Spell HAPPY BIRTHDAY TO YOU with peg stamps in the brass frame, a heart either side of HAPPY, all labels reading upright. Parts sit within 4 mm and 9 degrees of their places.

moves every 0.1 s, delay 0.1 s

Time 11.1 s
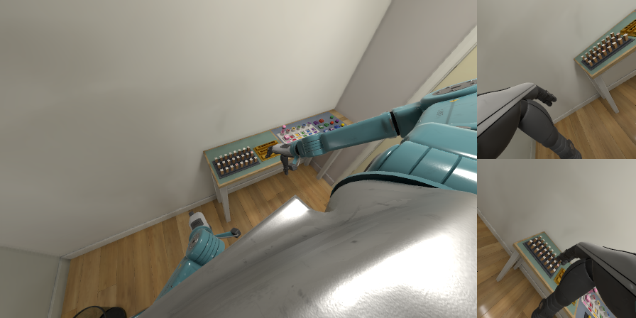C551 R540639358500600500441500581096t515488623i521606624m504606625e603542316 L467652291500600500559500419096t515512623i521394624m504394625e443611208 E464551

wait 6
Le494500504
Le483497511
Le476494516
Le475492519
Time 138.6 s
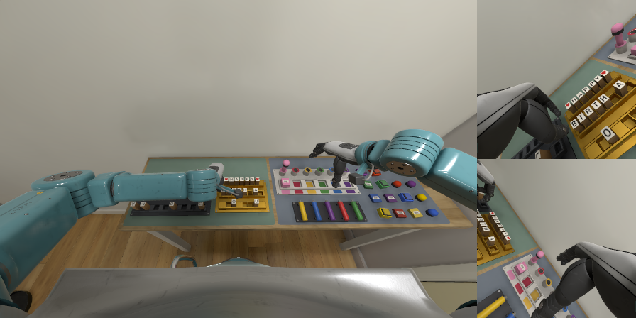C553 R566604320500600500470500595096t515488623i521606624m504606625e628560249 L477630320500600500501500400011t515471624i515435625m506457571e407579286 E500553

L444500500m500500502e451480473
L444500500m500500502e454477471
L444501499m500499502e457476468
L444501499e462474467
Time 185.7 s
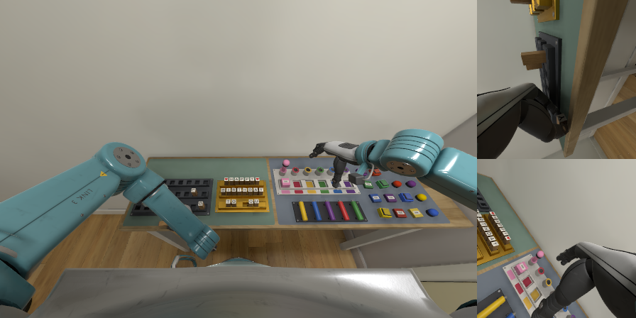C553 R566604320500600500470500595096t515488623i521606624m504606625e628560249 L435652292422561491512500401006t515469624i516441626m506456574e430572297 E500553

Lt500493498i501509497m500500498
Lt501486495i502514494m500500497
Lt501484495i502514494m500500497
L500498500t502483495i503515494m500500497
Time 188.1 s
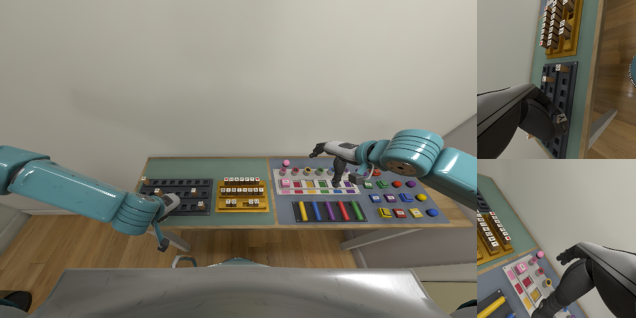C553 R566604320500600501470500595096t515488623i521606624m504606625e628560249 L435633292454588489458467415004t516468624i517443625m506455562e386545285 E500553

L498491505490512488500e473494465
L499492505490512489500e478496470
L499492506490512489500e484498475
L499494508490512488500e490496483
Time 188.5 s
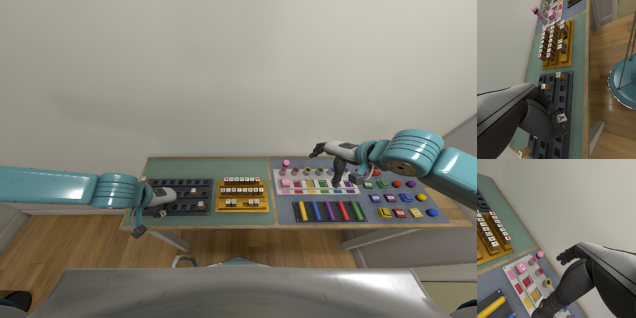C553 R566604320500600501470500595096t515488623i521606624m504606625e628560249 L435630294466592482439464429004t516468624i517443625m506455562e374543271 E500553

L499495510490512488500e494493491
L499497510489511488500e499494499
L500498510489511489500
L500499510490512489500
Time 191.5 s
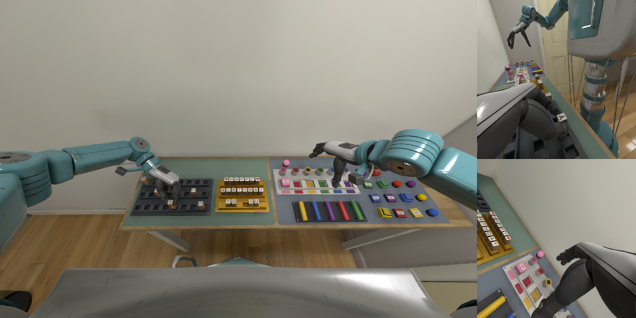C553 R566604320500600500470500595096t515488623i521606624m504606625e628560249 L436639307505579439400508503004t517468624i516442626m506455562e393563286 E500553

L500507500
L500506500
hold
hold
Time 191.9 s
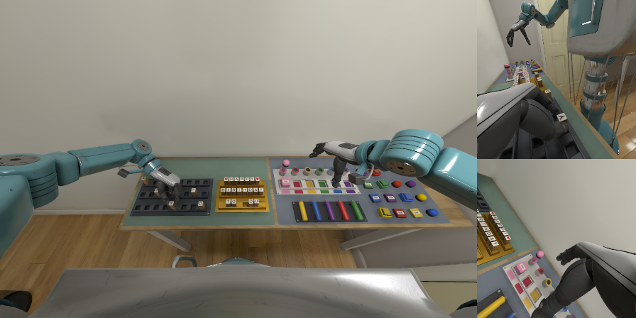C553 R566604320500600500470500595096t515488623i521606624m504606625e628560249 L436642307505579439400508503004t517468624i516442626m506455562e395565286 E500553

L500500500
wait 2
Lt500493498i501508497
Lt500499500i500501500
Lt500501500i500499500
Lt500501500i500498500
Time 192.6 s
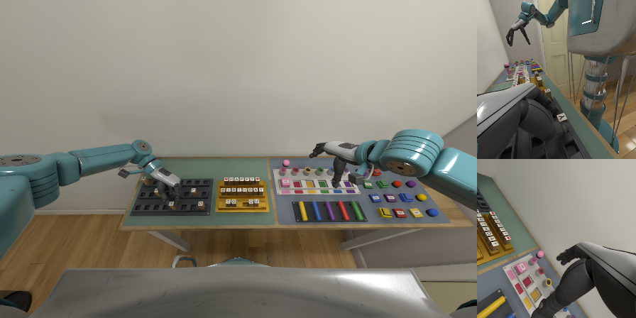C553 R566604320500600500470500595096t515488623i521606624m504606625e628560249 L436642307505579439400508503005t517468624i516442626m506455562e395565286 E500553

Lt500502500i500498500
Lt500503500i500498500
Lt499505500i499494499m500501504
Lt499503500
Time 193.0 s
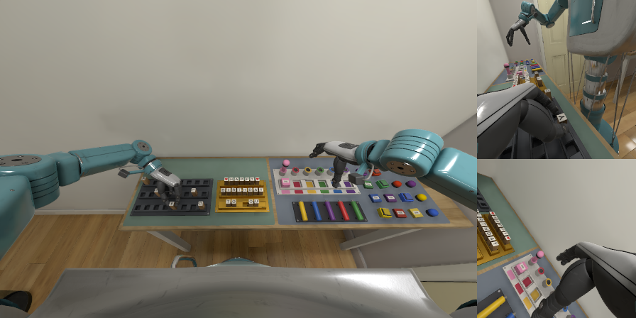C553 R566604320500600500470500595096t515488623i521606624m504606625e628560249 L436642307505579439400508503009t517471624i516439626m506455562e395565286 E500553

Lt499500500m500501508
Lt499498500i499499500m500500504
L500499500
L499496500i500501500m500501504
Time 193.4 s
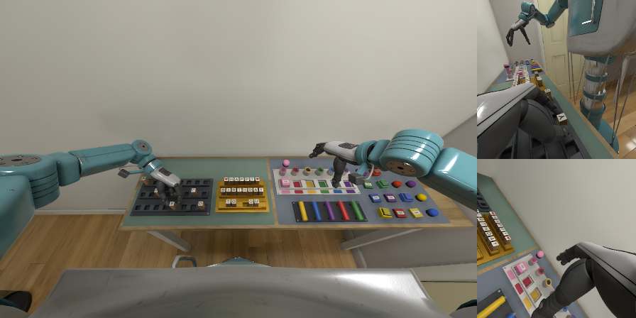C553 R566604320500600500470500595096t515488623i521606624m504606625e628560249 L436642307505579439400508503013t516473624i515434625m506456569e395565286 E500553

L499492500e495492500
L499489500e494490500
L500488500501498500500m500500502e490489497
L500488500502494501500m500499502
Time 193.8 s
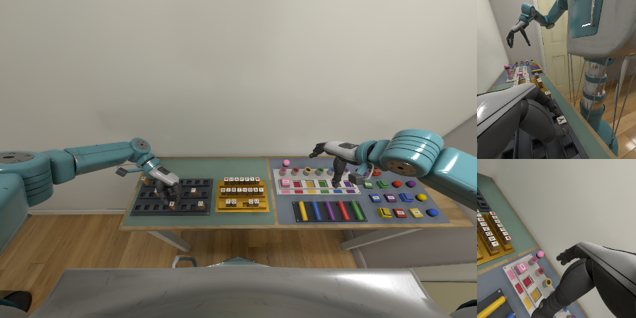C553 R566604320500600500470500595096t515488623i521606624m504606625e628560249 L436639306504579439400508503011t515472624i515434625m507457572e393563286 E500553

L499489500503490503500
L499491499504485505500
L499493499505483506500
L499495498505482506500
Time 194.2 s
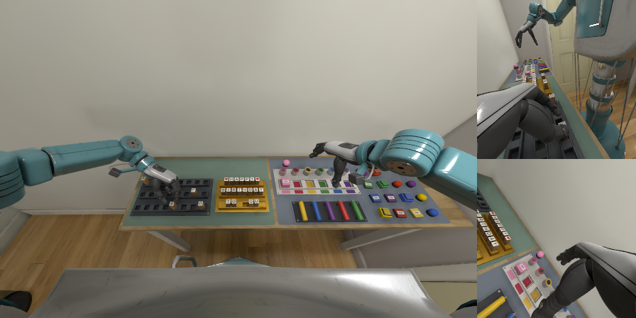C553 R566604320500600500470500595096t515488623i521606624m504606625e628560249 L436635306509582444401504489011t515472624i515435625m507457574e385557281 E500553

L499497499505482506500
L499499499505482506500
L499499498505482507500e485485483
L499499498505482507500
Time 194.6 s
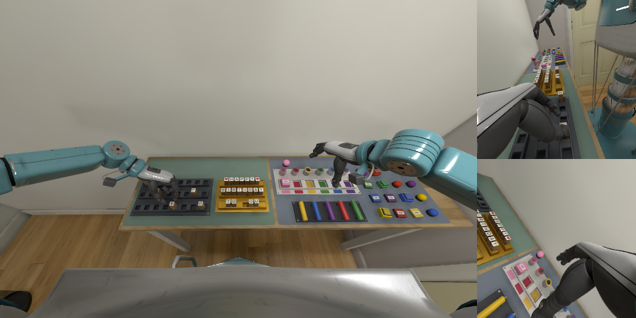C553 R566604320500600500470500595096t515488623i521606624m504606625e628560249 L436634306514587453407496464011t515472624i515435625m507457574e376552272 E500553

L500499499505482506500
L500500498505482506500
L499500498505482507500
L499499498506482507500
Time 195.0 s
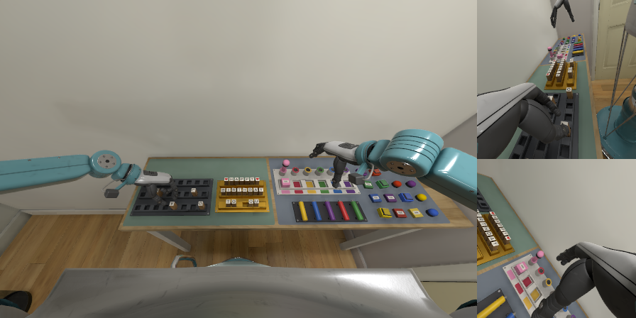C553 R566604320500600500470500595096t515488623i521606624m504606625e628560249 L436634306517592464420491441011t515472624i515435625m507457574e371547266 E500553

L500499498505482506500e494493489
L501499498505483505500e494501486
L501500498505483506500
L500500499505483506500
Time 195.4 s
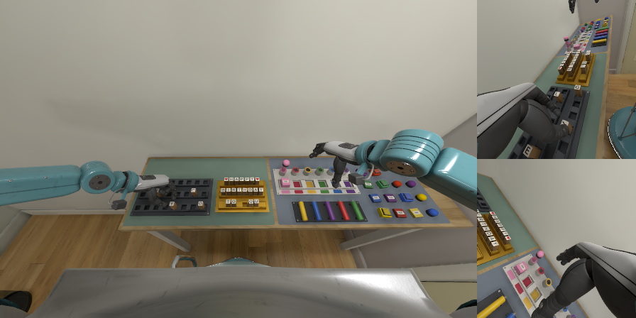C553 R566604320500600500470500595096t515488623i521606624m504606625e628560249 L436634306516595475438490422011t515472624i515435625m507457574e368544260 E500553

L500499500505482507500
L500499500505481507500
L500500500506481507500
L500501500506482506500
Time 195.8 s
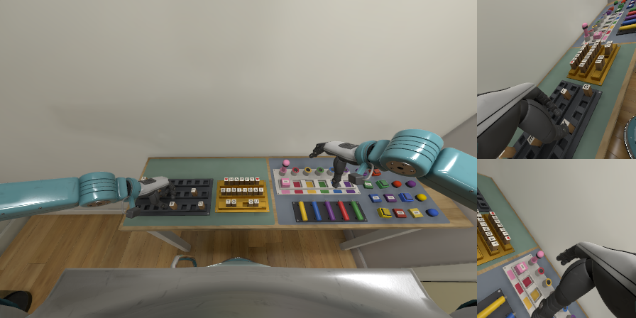C553 R566604320500600500470500595096t515488623i521606624m504606625e628560249 L436634305512598485461491408011t515472624i515435625m507457574e367548256 E500553

L501502500506482506500
L501504499506482507500
L501507499505483506500
L500509499504486505500
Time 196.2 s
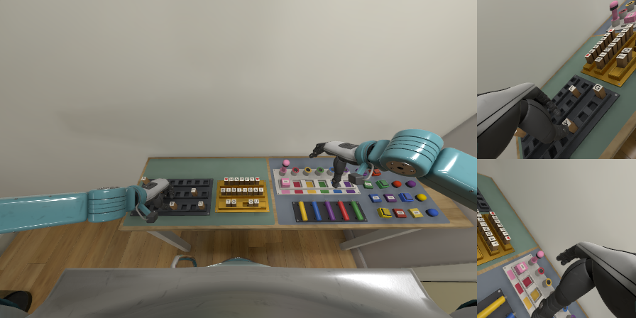C553 R566604320500600500470500595096t515488623i521606624m504606625e628560249 L436635305505600496487496401011t515472624i515435625m507457574e369553257 E500553

L500510500503491503500
L500512500501496502500
L500512500
L500509500
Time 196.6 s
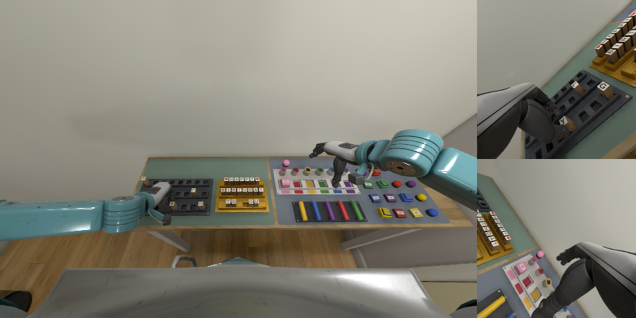C553 R566604320500600500470500595096t515488623i521606624m504606625e628560249 L436639305500600500501500400011t515472624i515435625m507457574e372559261 E500553

L500507500
hold
hold
hold
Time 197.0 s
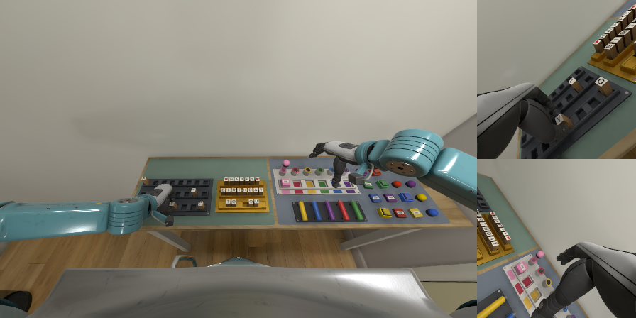C553 R566604320500600500470500595096t515488623i521606624m504606625e628560249 L436642305500600500501500400011t515472624i515435625m507457574e373561261 E500553

L500500500t500496500i500504500
Lt500495500i500505500
Li500505500
L500499500t500496500i501505500
L500494500t499500500i500502500
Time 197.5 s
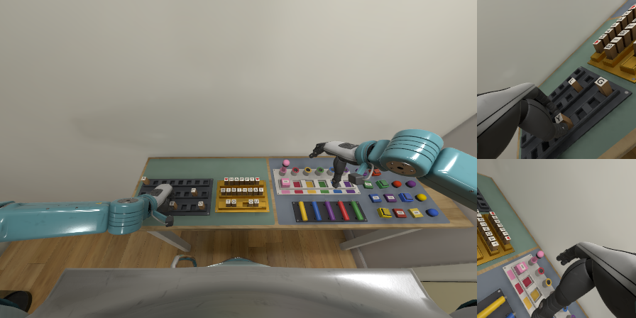C553 R566604320500600500470500595096t515488623i521606624m504606625e628560249 L436642305500600500501500400006t515468624i515438626m507456574e373561261 E500553

L500488500t500495498i501505498m500500499
L500478500t501490497i501509497m500500497
L501469500t502486496i502512496
L509465500m500500497e498487505
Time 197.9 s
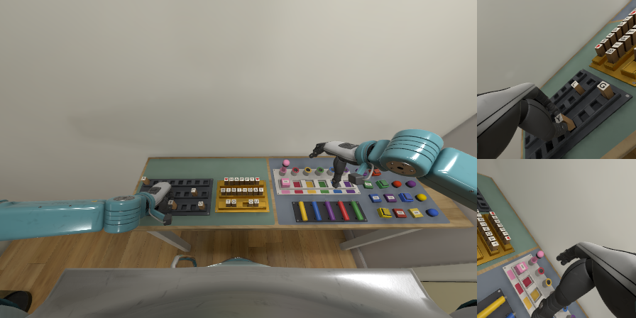C553 R566604320500600500470500595096t515488623i521606624m504606625e628560249 L436637305500600500501500400004t515467624i516440625m507456573e372558260 E500553

L521467500i502512496m500500497
L535478501500500500500m500500497
L546488502m500500497
L553496502m500500497e542524546
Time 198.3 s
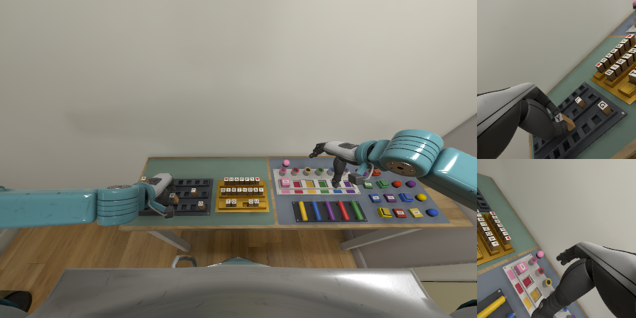C553 R566604320500600500470500595096t515488623i521606624m504606625e628560249 L444624306500600500501500400003t515466624i516440625m507456570e374557266 E500553

L555499502e549523544
L555500502m500500497e553522539
L555500502e555521532
L555500501m500500497e556519527
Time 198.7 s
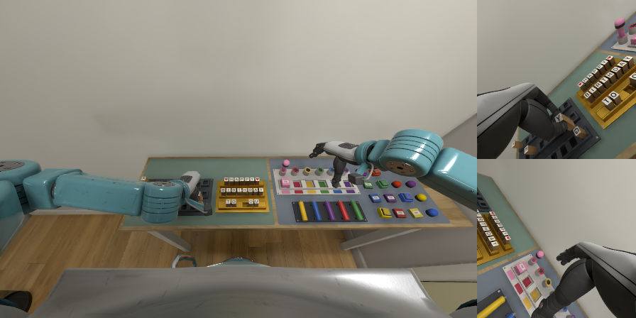C553 R566604320500600500470500595096t515488623i521606624m504606625e628560249 L466623307500600500501500400003t515466624i516440625m507456567e393567284 E500553

L555500501e557515521
L554501502e556512516
L552504502m500499498e553511510
L544513501e544512504
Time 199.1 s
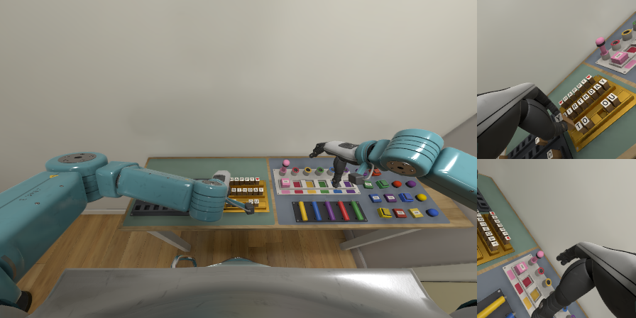C553 R566604320500600501470500595096t515488623i521606624m504606625e628560249 L489623307500600500501500400003t515466624i516440625m507456564e417573294 E500553

L534521501e533512498
L519526501e518511495
L507526500
L500519500
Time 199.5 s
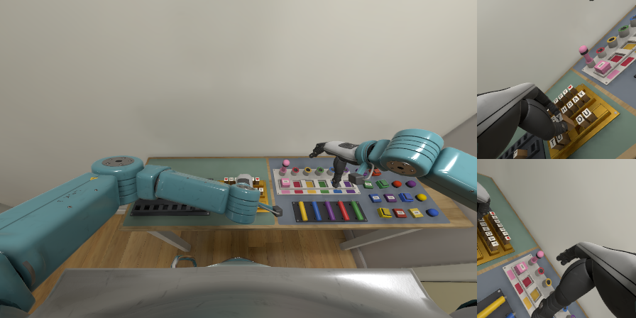C553 R565604320500600501470500595096t515488623i521606624m504606625e628560249 L504631308500600500501500400003t515466624i516440625m507455562e432578294 E500553

L499511500
hold
hold
hold
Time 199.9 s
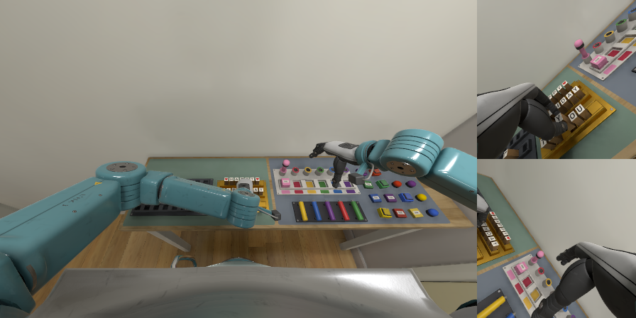C553 R566604320500600500470500595096t515488623i521606624m504606625e628560249 L504636308500600500501500400003t515466624i516440625m507455562e432580292 E500553

L499503501
L498506501
L498509501
L499510500
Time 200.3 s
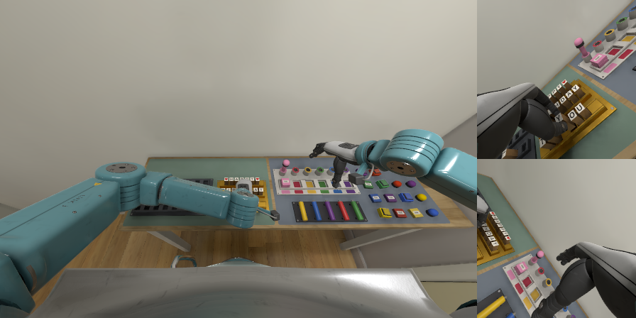C553 R566604320500600500470500595096t515488623i521606624m504606625e628560249 L503638308500600500501500400003t515466624i516440625m507455562e431581292 E500553

L500510500
L500509500
hold
hold
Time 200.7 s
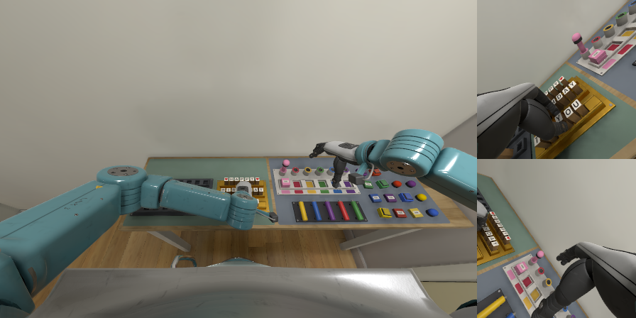C553 R566604320500600500470500595096t515488623i521606624m504606625e628560249 L503642308500600500501500400003t516466624i516440625m507455562e431582291 E500553

hold
L500501500t501494498i501506498
Lt500499500i500501500
Lt500501500i500499500
L500499501t500502500i500498500
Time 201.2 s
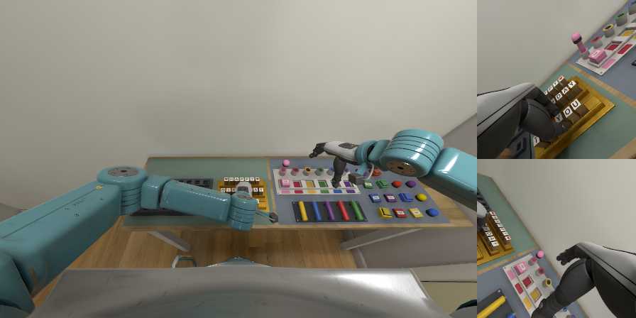C553 R566604320500600500470500595096t515488623i521606624m504606625e628560249 L503642308500600500501500400005t516467624i516440626m507455562e431582291 E500553

L500494501t500502500i500498500
L500487500t500503500i500497500e500493505
L499475500e498488508
L497465500500501500500t500502500i500498500m500501504e495485510
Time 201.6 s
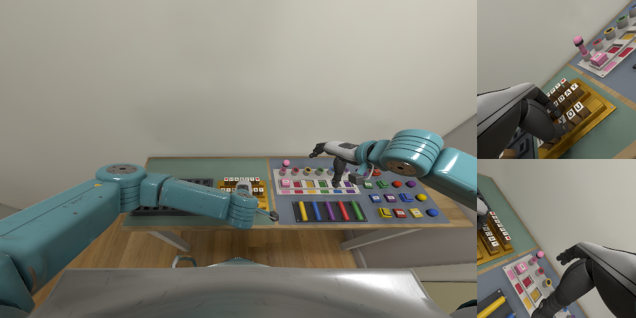C553 R566604320500600500470500595096t515488623i521606624m504606625e628560249 L503638308500600500501500400009t516470624i516437626m507455562e431581292 E500553

L489458502500503500500m500501506e487481511
L480456503500505500500i500499500m499500506e477478510
L468460505500505500500m499500505e464476506
L459467507500505501500m500500502
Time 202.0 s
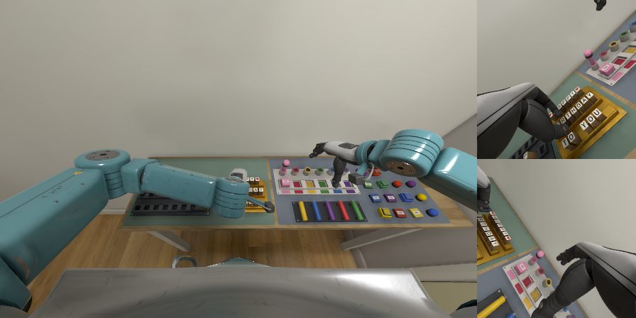C553 R565604320500600500470500595096t515488623i521606624m504606625e628560248 L497620309501600500496500400011t516471624i516435626m506456568e425573296 E500553

L453475508500506501500m500500502
L449482509499506500500m500500502
L445487509499505500500e438475475
L444490509500505500500m500500502e439473467
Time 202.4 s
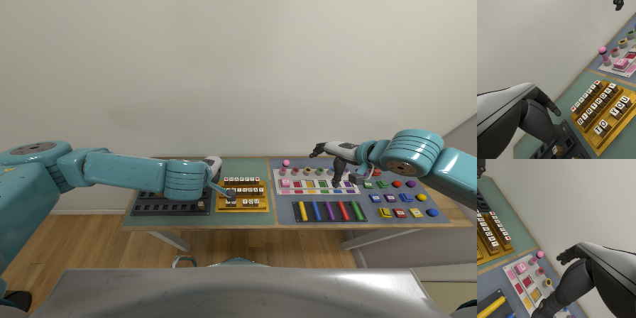C553 R566604320500600500470500595096t515488623i521606624m504606625e628560248 L477611312500600500488500401011t516471624i516435626m506456571e403564293 E500553

L444492509500506500500m500500502e443473460
L443492510500506500500m500500502e448473453
L443493510500505500500m500500502
L444492510500505500500
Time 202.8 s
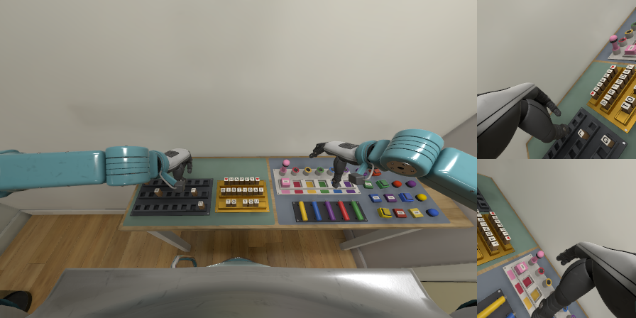C553 R566604320500600501470500595096t515488623i521606624m504606625e628560248 L453607316500600500480500402011t516471624i516435626m506456573e379553276 E500553

L450493508500505500500m500500501
L458494507500505500500
L470496506500504501500
L481497504500503501500
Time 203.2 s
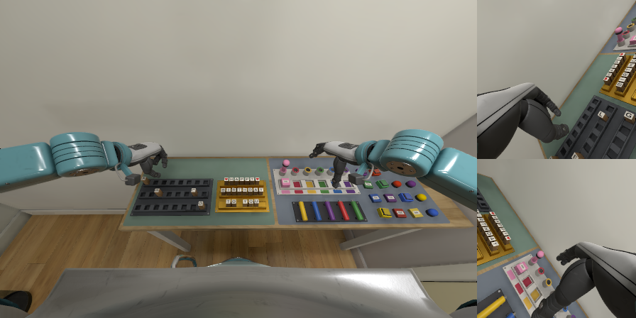C553 R566604320500600500470500595096t515488623i521606624m504606625e628560249 L434604320501600500473500404011t516471624i516435626m506456574e367544257 E500553

L492499502
hold
hold
hold
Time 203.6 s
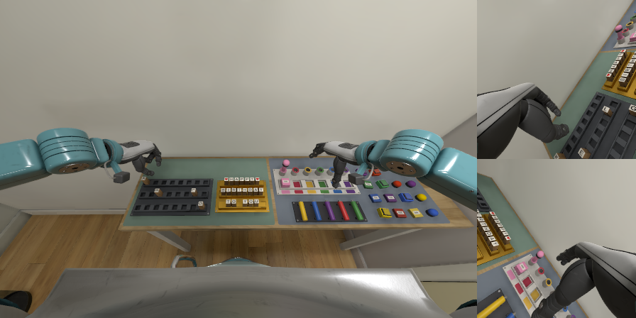C553 R566604320500600500470500595096t515488623i521606624m504606625e628560249 L430604320500600500471500404011t516471624i516435626m506456574e366543253 E500553

hold
hold
hold
hold
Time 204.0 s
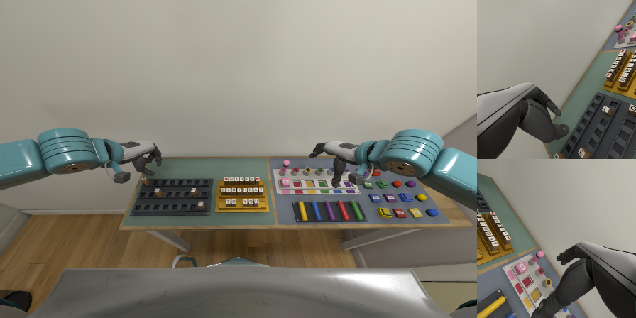C553 R566604320500600500470500595096t515488623i521606624m504606625e628560249 L431604320500600500471500404011t516471624i516435626m506456574e366543253 E500553

hold
hold
hold
hold
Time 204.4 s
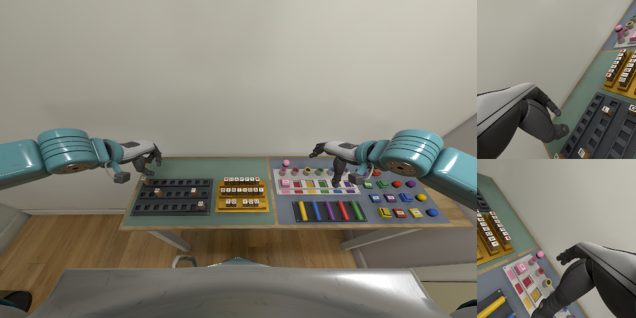C553 R566604320500600500470500595096t515488623i521606624m504606625e628560249 L431604320500600500471500404011t516471624i516435626m506456574e366543253 E500553

done
